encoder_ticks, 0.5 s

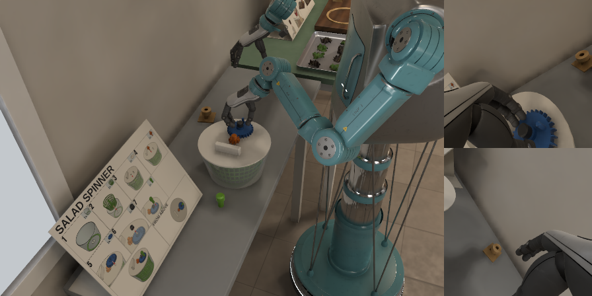R joints 83 66 -108 132 31 -65 84, 395 -251 217, 0 0 -100, 100 0 0, 94, tips 15 -8 124, 24 101 126, 6 101 125. L joints 27 5 -52 103 -6 -93 52, 427 8 161, 0 1 -100, -100 0 0, 31, tips 15 -24 124, 24 -70 125, 6 -70 125. Torso joints 483. Base. Camera 371 1077 1006, 8 -74 -66, -100 -6 -6
2987,2797,822,3552,2398,1307,3002,94,15,-8,124,24,101,126,6,101,125,2357,2103,1455,3223,1978,992,2637,31,15,-24,124,24,-70,125,6,-70,125,483,0,0,2048

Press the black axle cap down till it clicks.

2987,2797,822,3552,2398,1306,3002,94,16,-7,125,24,101,126,6,102,125,2394,2087,1480,3208,2000,974,2612,31,15,-23,124,24,-69,125,6,-70,126,483,0,0,2048
